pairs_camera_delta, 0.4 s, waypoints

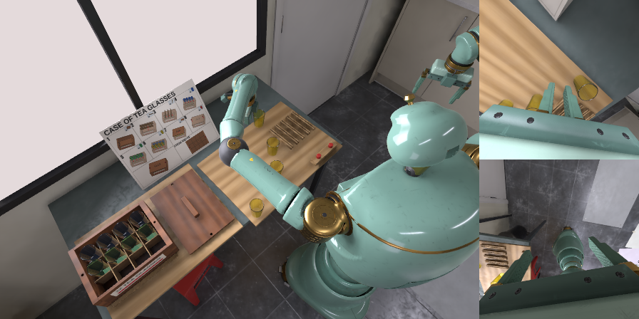R 684 -230 981, 4 51 86, 89 37 -27, 110. L 35 -171 1180, 8 46 88, 32 -85 42, 18. Base. Camera 1066, -5 -52 -85

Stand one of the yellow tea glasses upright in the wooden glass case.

R: position x=+0 y=+0 z=+0 rotation rx=-0.1 ry=-0.1 rz=+0.0 | L: position x=+39 y=-32 z=+43 rotation rx=+0.5 ry=+0.5 rz=+0.9 | base forward=+0 left=+0 turn_left=+0.0
